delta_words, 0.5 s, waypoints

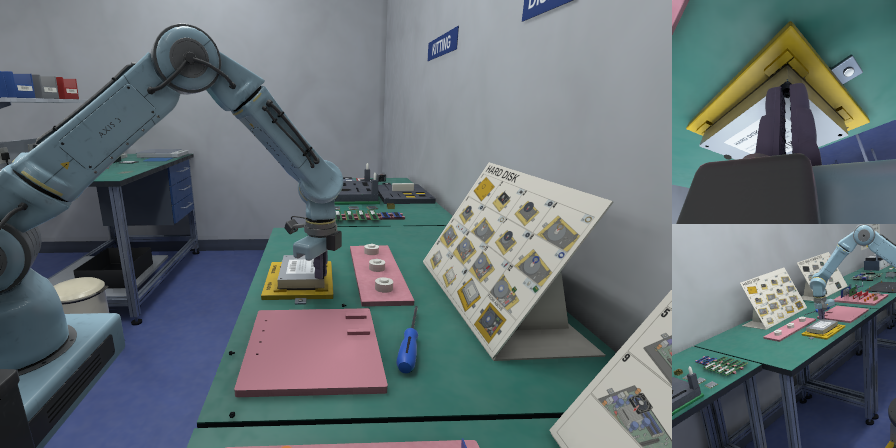R -32 346 801, 0 100 0, -48 0 -88, 5. Base. Camera 1219, 0 29 96, 100 0 0

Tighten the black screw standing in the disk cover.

R down 8 near 3 cw 66 close 5 B500500500
